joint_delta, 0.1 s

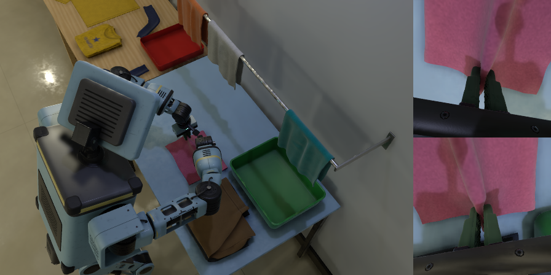R joints 96 4 -104 69 78 -70 -21, 519 13 53, 8 0 -100, 100 0 8, 7. L joints 95 37 -102 89 75 -67 -34, 520 210 51, 8 0 -100, -100 1 -8, 8. Torso joints 465. Base. Camera 45 -789 1730, 28 47 -84, 86 -51 -1

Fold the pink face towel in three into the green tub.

R526505495524514490514498 L516509508518510481503497 B500500500
